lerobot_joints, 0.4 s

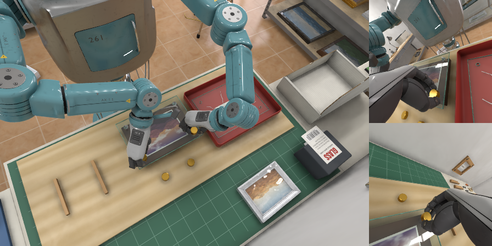R joints 104 10 -109 92 67 -96 133, 528 -81 64, 1 0 -100, 65 -76 0, 16, tips 15 31 124, 24 63 126, 6 61 125. L joints 92 17 -91 49 124 -92 -105, 529 109 64, 0 -1 -100, 72 69 -1, 16, tips 16 -31 124, 24 -62 126, 7 -62 125. Torso joints 286. Base. Camera 770 -123 768, -36 28 -89, 51 86 6
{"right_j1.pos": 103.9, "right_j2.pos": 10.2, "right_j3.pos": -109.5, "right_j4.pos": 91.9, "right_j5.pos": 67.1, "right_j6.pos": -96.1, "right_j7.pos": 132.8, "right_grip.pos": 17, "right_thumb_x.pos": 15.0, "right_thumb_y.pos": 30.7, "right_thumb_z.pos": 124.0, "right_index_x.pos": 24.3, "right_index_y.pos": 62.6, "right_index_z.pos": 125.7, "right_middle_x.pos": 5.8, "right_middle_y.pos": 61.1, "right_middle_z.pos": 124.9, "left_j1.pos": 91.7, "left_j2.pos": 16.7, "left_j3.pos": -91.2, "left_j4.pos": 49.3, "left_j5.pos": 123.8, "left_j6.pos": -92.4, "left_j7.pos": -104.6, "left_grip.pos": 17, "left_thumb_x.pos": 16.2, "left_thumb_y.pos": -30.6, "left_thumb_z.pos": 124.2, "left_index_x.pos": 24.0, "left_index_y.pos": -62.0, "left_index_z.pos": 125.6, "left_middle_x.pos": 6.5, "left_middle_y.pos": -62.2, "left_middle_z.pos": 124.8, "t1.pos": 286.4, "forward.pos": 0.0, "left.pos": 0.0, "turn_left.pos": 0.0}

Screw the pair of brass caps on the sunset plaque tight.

{"right_j1.pos": 103.1, "right_j2.pos": 7.8, "right_j3.pos": -108.6, "right_j4.pos": 87.5, "right_j5.pos": 70.3, "right_j6.pos": -99.8, "right_j7.pos": 137.0, "right_grip.pos": 1, "right_thumb_x.pos": 19.4, "right_thumb_y.pos": 46.6, "right_thumb_z.pos": 119.1, "right_index_x.pos": 22.2, "right_index_y.pos": 53.0, "right_index_z.pos": 121.9, "right_middle_x.pos": 5.8, "right_middle_y.pos": 54.8, "right_middle_z.pos": 122.3, "left_j1.pos": 92.1, "left_j2.pos": 12.9, "left_j3.pos": -91.6, "left_j4.pos": 44.0, "left_j5.pos": 122.6, "left_j6.pos": -97.7, "left_j7.pos": -111.5, "left_grip.pos": 2, "left_thumb_x.pos": 15.2, "left_thumb_y.pos": -46.5, "left_thumb_z.pos": 119.2, "left_index_x.pos": 22.3, "left_index_y.pos": -52.7, "left_index_z.pos": 122.5, "left_middle_x.pos": 6.3, "left_middle_y.pos": -55.3, "left_middle_z.pos": 122.0, "t1.pos": 286.7, "forward.pos": 0.0, "left.pos": -0.1, "turn_left.pos": 0.0}
